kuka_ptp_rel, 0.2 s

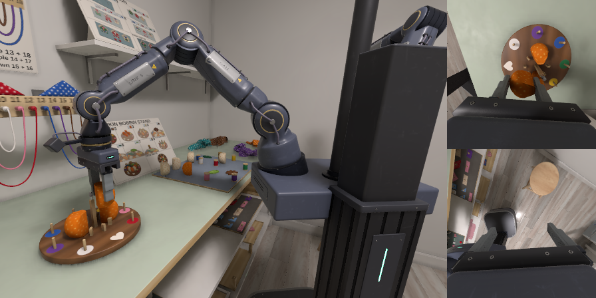R joints 9 7 -2 88 -20 82 -9, 407 -367 372, 0 0 -100, 0 -100 0, 110. L joints 79 31 -38 83 32 55 16, -52 674 135, 0 0 -100, 63 78 0, 49. Torso joints 576. Base. Camera -573 421 378, 97 -12 -23, -11 -99 3

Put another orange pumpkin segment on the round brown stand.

L: PTP_REL {A1 0.57, A2 0.45, A3 0.21, A4 -0.30, A5 0.43, A6 -0.13, A7 -0.47}
L: GRIP(39.0)
